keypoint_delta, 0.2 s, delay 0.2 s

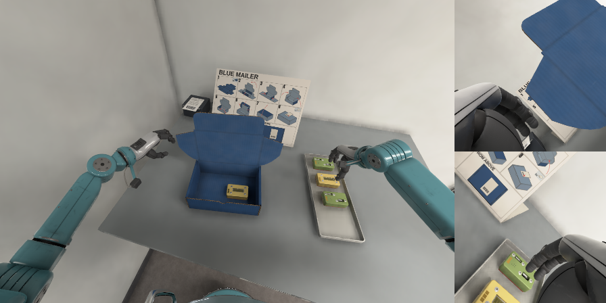R 392 538 400, -1 100 0, 15 0 99, 66, tips 15 6 124, 21 87 125, 4 87 125. L -217 491 461, 37 77 53, -43 64 -63, 36, tips 15 -21 124, 21 -73 125, 4 -73 125. Base. Head 0 48. Camera 644, 0 75 67, 100 0 0

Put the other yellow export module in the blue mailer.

R506499502502501504501501495t500500500i500499500m500499500 L500500500498503497502497503t500500500i500501500m500500500 B500500500
